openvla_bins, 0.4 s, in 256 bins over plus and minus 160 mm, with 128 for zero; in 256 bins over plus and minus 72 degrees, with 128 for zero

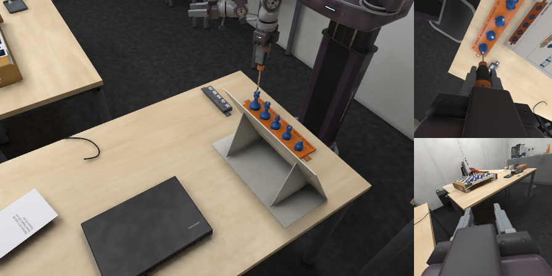R -68 -581 1441, -99 -1 13, 9 -74 67, 50. L 206 -300 1184, 0 67 74, -59 60 -54, 30. Base. Camera 942, 0 -67 -75

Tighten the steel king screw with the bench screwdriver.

128 128 128 128 128 128 135 129 133 134 128 150 153 78 128 128 128
